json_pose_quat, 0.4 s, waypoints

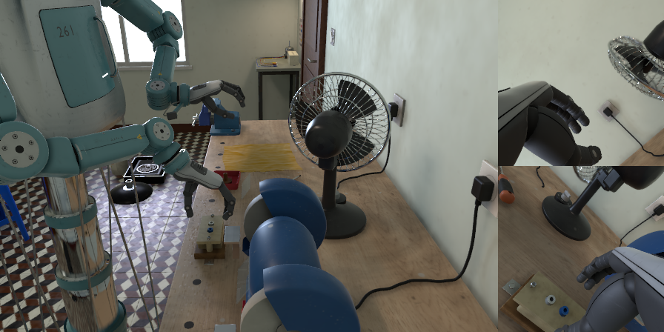R 373 -20 94, -1 0 -100, 99 15 -1, 69, tips 15 4 125, 21 89 126, 4 88 125. L 381 298 254, 71 25 -65, -64 -13 -75, 31, tips 15 -24 124, 21 -70 126, 4 -70 125. Base. Camera 616 -815 577, -16 90 -41, 99 17 -2
{"right": {"position": [0.373, -0.020, 0.094], "rotation": [0.004, -0.651, -0.759, 0.001], "gripper": 0.069, "thumb": [0.015, 0.004, 0.125], "index": [0.021, 0.089, 0.126], "middle": [0.004, 0.088, 0.125]}, "left": {"position": [0.381, 0.298, 0.254], "rotation": [0.352, -0.717, 0.559, -0.224], "gripper": 0.031, "thumb": [0.015, -0.024, 0.124], "index": [0.021, -0.070, 0.126], "middle": [0.004, -0.070, 0.125]}, "base": [0.000, 0.000, 0.000]}

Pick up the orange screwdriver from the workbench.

{"right": {"position": [0.357, -0.037, 0.114], "rotation": [-0.002, -0.665, -0.746, 0.015], "middle": [0.005, 0.088, 0.125]}, "left": {"position": [0.380, 0.297, 0.254]}}
